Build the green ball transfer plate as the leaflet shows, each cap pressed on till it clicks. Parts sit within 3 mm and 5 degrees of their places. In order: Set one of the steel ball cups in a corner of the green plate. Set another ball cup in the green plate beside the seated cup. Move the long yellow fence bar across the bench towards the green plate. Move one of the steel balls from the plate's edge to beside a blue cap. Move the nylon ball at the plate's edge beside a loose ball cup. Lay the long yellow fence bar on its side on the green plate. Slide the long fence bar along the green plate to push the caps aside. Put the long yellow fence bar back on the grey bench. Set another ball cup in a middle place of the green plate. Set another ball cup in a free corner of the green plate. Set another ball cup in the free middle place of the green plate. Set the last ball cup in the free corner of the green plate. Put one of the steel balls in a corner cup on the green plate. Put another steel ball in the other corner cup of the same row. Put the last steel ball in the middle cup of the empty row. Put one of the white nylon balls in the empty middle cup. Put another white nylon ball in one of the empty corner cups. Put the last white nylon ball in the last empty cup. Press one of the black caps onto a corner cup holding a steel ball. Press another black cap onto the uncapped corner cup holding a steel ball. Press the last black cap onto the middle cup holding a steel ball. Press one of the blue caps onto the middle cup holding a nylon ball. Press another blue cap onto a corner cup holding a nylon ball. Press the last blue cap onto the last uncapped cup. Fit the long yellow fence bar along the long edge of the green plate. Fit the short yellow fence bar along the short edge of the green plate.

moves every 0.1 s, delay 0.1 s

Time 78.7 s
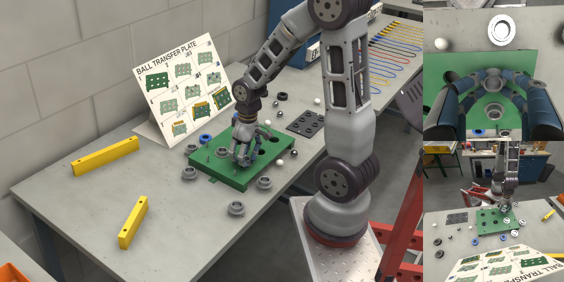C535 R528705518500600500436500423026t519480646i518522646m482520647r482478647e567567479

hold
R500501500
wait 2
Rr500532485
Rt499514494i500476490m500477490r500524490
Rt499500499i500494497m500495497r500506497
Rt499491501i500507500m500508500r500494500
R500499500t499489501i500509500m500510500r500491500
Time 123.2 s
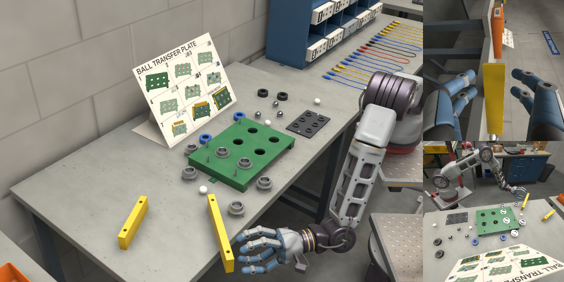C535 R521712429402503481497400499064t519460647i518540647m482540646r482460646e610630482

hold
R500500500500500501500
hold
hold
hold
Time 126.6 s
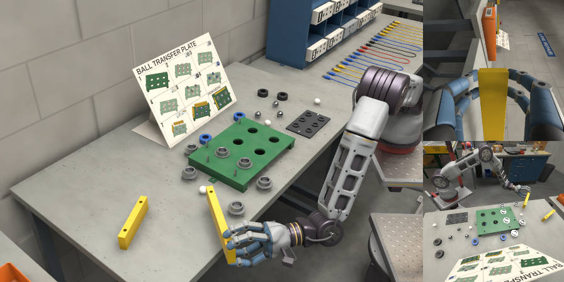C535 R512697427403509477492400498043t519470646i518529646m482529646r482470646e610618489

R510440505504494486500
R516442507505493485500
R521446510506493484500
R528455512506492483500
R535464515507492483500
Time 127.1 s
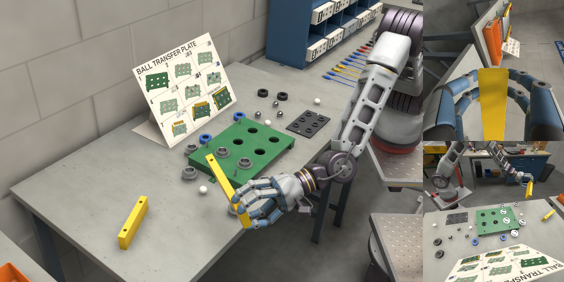C535 R522670431413536467466407488043t519471646i518529646m482529646r482470646e623589509

R542476518507492483500
R547485519508492484500
R550493522508493485500
R552497525507493487500
R551499528507494488500
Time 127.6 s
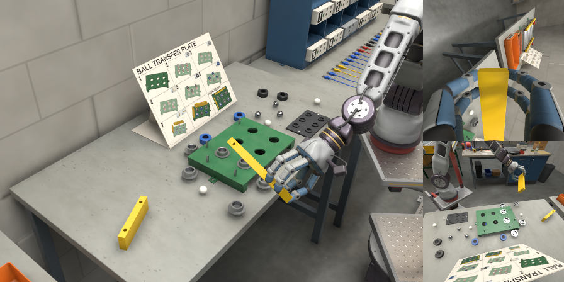C535 R546663442431561462446421472043t519471646i518529646m482529646r482470646e638573527

R549500532508494488500
R546501535509494487500
R545501538509494487500
R543501540509494488500
R540501542509494488500
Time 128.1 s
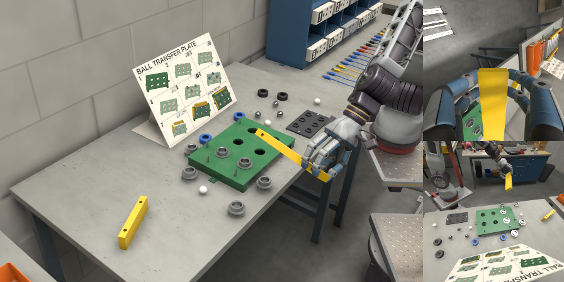C535 R571663459449578464435438456043t519471646i518529646m482529646r482470646e652565545

R537504543511493487500
R535509541512493486500
R531519537513492485500
R526529532514492485500
R521541526514492485500
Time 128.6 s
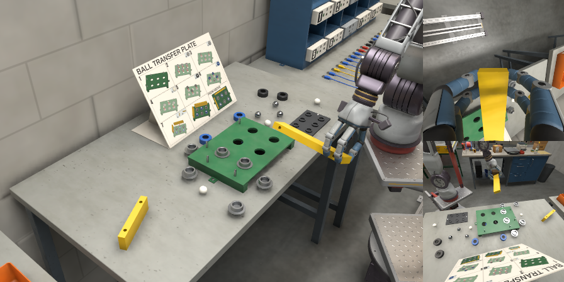C535 R588670479473593475430463438043t519471646i518529646m482529646r482470646e658563555

R517550521514492486500
R512555515513493488500
R508557510512493490500
R504557506510494492500
R502555503509495493500
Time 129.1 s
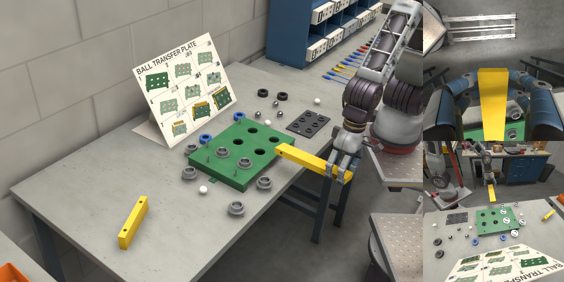C535 R594698486495600492435491425043t519471646i518529646m482529646r482470646e643568539

R501545501507497495500
R501534500505498497500
R501518500
R500506500
hold
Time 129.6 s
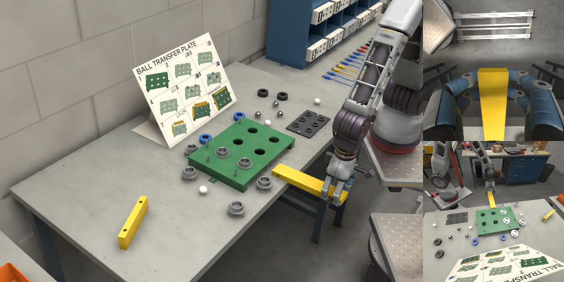C535 R595713486501600499437500422043t519471646i518529646m482529646r482470646e633575528

hold
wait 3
R499503501
R496507503
R489506509
R483502514
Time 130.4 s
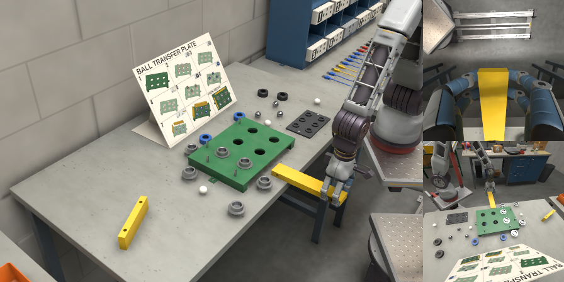C535 R593715487501600499437500422043t519471646i518529646m482529646r482470646e631576527

R477500519
R474500520
R473500522
R473500522
R473500522
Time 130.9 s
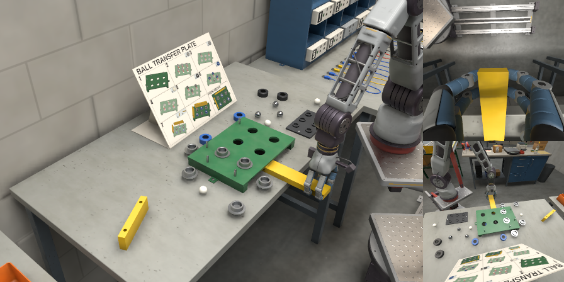C535 R581715497501600500437500422043t519471646i518529646m482529646r482470646e624577532

R473500521
R473500521
R473500522
R473500522
R474500521
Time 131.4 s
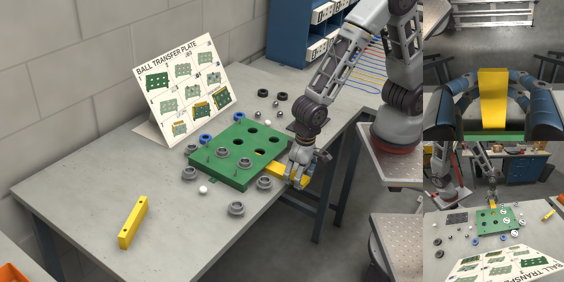C535 R567715509500600500437500422043t519471646i518529646m482529646r482470646e617578537

R475500519
R478500517
R487500511
R496500504
hold
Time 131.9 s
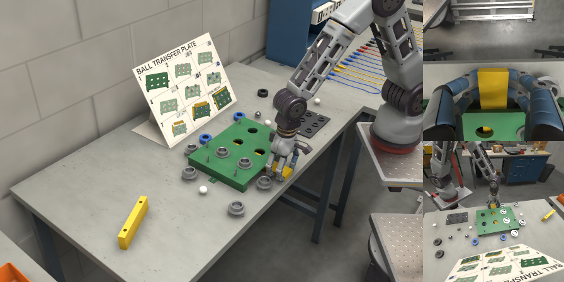C535 R557715517500600500437500422043t519471646i518529646m482529646r482470646e613580540

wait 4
Rt500520494i500470490m500471490r500529490
Rt500499500i500499500m500499500r500501500
Ri500501500m500500501r500500501
Rm500501500r500499500
Rt500500499
Ri500500499
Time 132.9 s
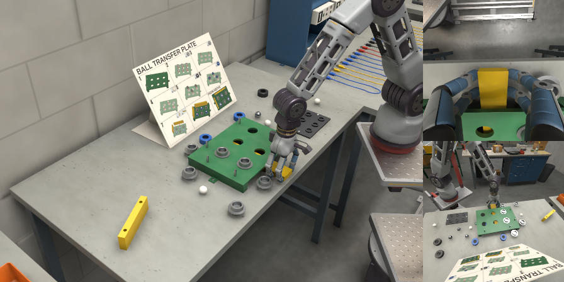C535 R557715517500600500437500422049t519468645i518532646m482532646r482467646e613580540

Rt500496500i500504500m500504500r500496500
Rt500494501i500506500m500507500r500495500
Rm500507500r500495500
Rt500498501m500504500r500497500
R503500497m500501500r500499500
R510499492
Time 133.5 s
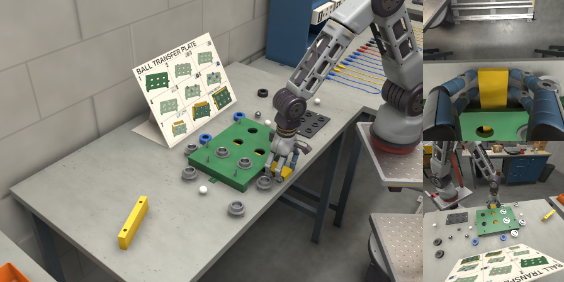C535 R558715516500600500437500422059t519462647i518537646m482538646r482462646e613580540

R515499488
R517499487
R513500489
R507500494
hold
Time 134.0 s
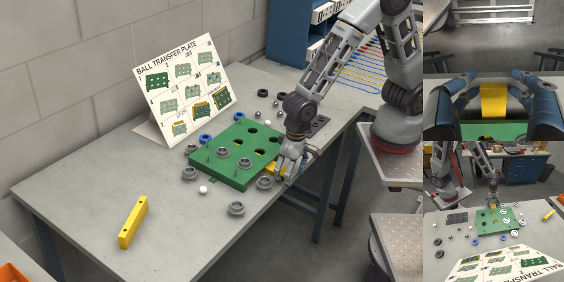C535 R564715511500600500437500422059t519463647i518538646m482538646r482462646e617579538

hold
Rt500502500i500499500m500498500r500502500
Rt500505500i500495500m500495500r500505500
hold
Rt500505500m500495500r500505500
Rt500505500i500495500m500495500r500505500
Rm500495500r500505500
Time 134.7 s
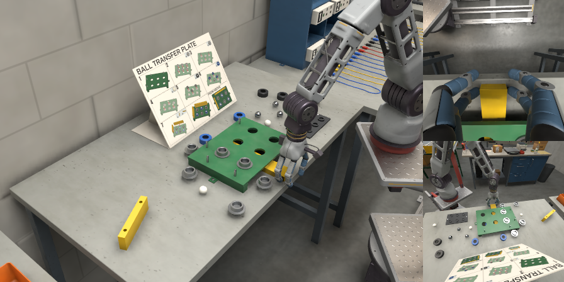C535 R564715511500600500437500422049t519468647i518533646m482533646r482467646e617579538

Rt500501500i500499500m500499500r500501500
Rt500507498i500491498m500489498r500511498
R499500501t500515495i500479494m500477493r500523493
R494500505t500522492i500469489m500467488r500533488
R489500509t500495502i500505502m500498500r500502500
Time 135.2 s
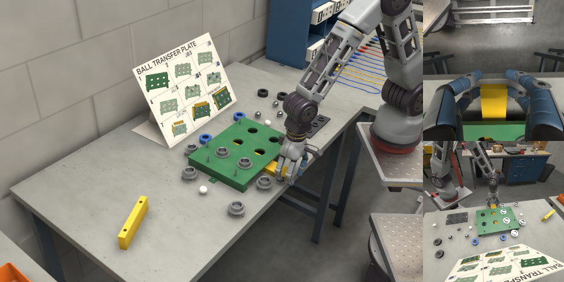C535 R564715511500600500437500422022t519481644i518519643m482530646r482470646e616579538

R485499511
R484499512m500497501r500502501
R484500513m500496500r500504500
R486500511m500495500r500505500
R491501507m500495499
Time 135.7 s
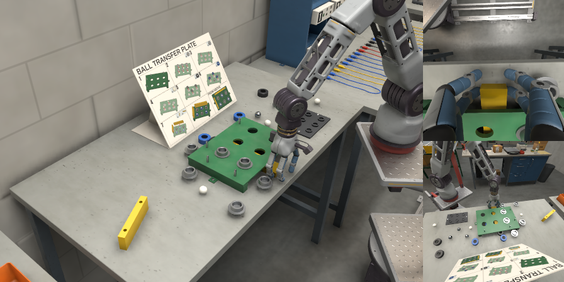C535 R557714517501600500437500423040t519472647i518528646m482531647r482468647e612580541

Rm500494499r500506499
hold
R500500500m500493499r500507499
hold
Rm500492499r500508499
hold
Rm500491498r500509498
R502500499
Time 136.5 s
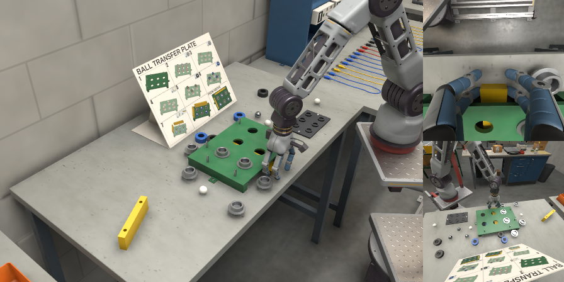C535 R555714518500600500437500422040t519472647i518528646m482531647r482469647e612581541

R510500492
R519500484m500490498r500510498
R529500476
R535500472m500489498r500511498
R538500469m500489497
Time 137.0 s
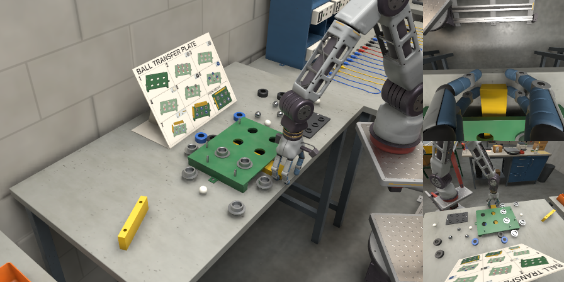C535 R566714510500600500437500422040t519472647i518528646m482531647r482469647e617578537

R538500470r500511497
R537500474m500488497r500512497
R533500481
R527500498m500487497r500512497
R522499513r500513497
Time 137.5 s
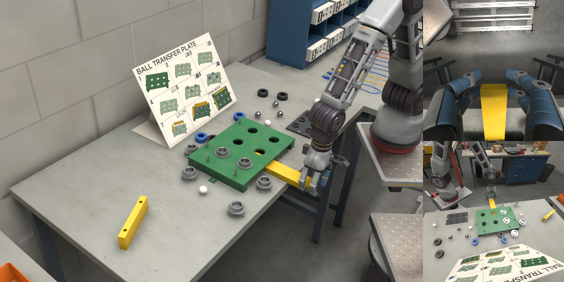C535 R583715499500600500437500422040t519472647i518528646m482531647r482470647e626576532

R519499522m500486497
R518500523
R518500523r500514497
R516499523m500485497
R505499524
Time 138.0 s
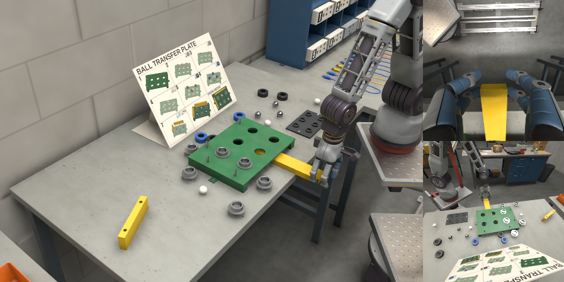C535 R592715510500600500437500422040t519472647i518528646m482531647r482470647e632571539

R491500524m500484496
R479500524r500515496
R474500523
R471500523m500483496
R471500523500500500500r500516496
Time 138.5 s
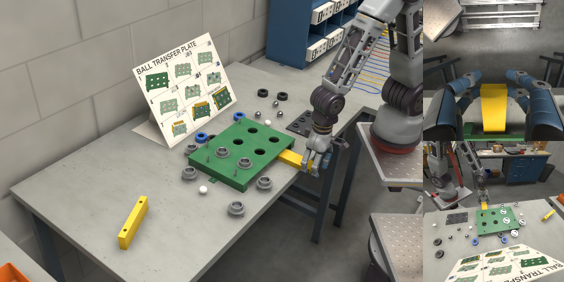C535 R583715523501600499437500422040t519472647i518528646m482531647r482470647e627572544

R471500522
R472500522m500482496
R474500521r500517496
R477500518
R487500511m500481495
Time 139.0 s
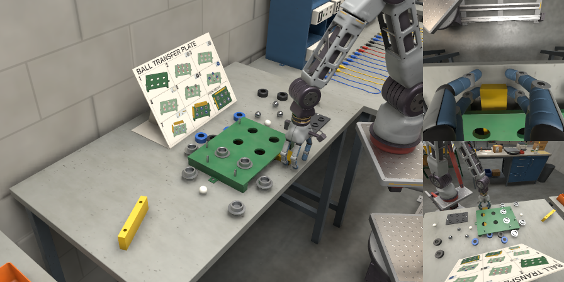C535 R570715533501600499437500422040t519472647i518528646m482530647r482470647e620574549

Rr500518496
R500500501
hold
Rm500480495r500519495
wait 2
R505500495m500479494r500520495
R511500490
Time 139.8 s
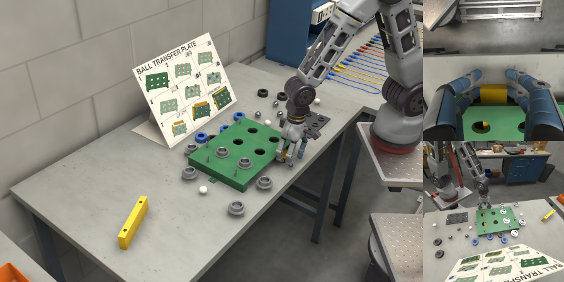C535 R568715535501600499437500422040t519472647i518528646m482530647r482470647e620575549

R517499486
R519499485r500521495
R518500485m500478494
R515500488r500521494
R509500493r500522494
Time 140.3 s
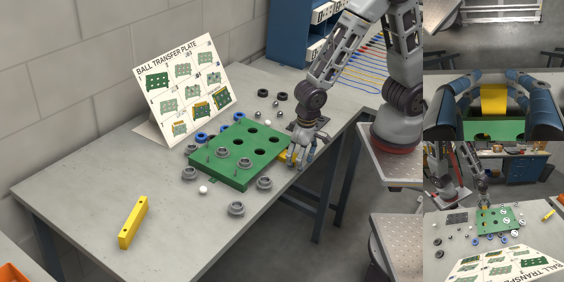C535 R577715527501600500437500422040t519472647i518528646m482530647r482470647e624573546

hold
Rm500477493
hold
Rt500498499i500502500m500478493
Rt500495499i500505500m500482494r500518494
Rt500491500i500508500m500486495r500514495
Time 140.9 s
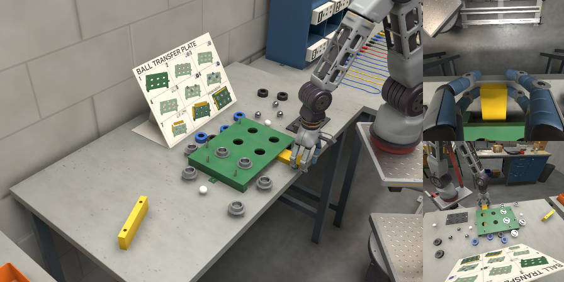C535 R578715526501600499437500422044t519470646i518530646m482530647r482470647e625573546

Rt500492500i500508500m500489496r500511496
Rm500490496r500510496
Rm500491497r500508497
Rm500493498r500507498
Rm500494499r500506499
Rm500495499r500505499
Rm500497499r500503499
Rm500498500r500502500
Rm500499500r500501500
Rm500500501r500500501
Rm500501500r500499500
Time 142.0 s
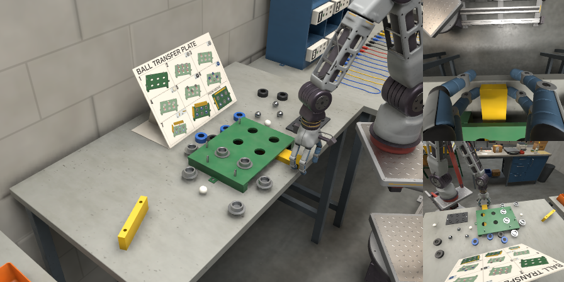C535 R578715526501600499437500422059t519462646i518537646m482532646r482467646e625573546

Rm500502500r500498500
Rm500503500r500497500
Rm500504501r500496501
Rm500504501r500496501
hold
Rm500502500
R499500501
R493500505
R487500510
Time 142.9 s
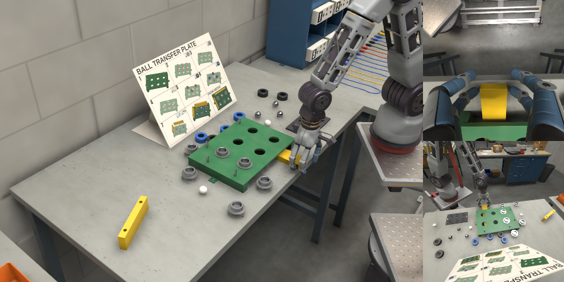C535 R577715527501600499437500422059t519462646i518537646m482538647r482463647e624573546

R483500514
R484500513
R489500509
hold
hold
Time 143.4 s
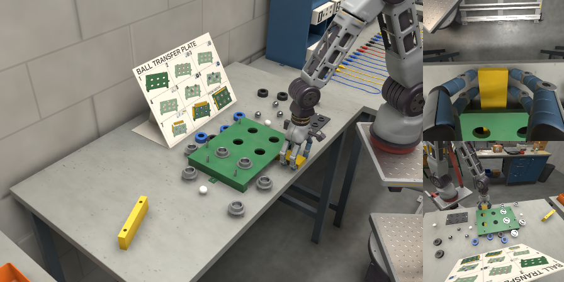C535 R571714532501600499437500422059t519462646i518537646m482538647r482463647e621574549

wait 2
Rt500503500i500497500m500496500r500504500
Rt500505500i500495500m500495500r500505500
Rm500495500r500505500
Rt500505500i500495500m500495500r500505500
Rt500505500i500495500m500495500r500505500
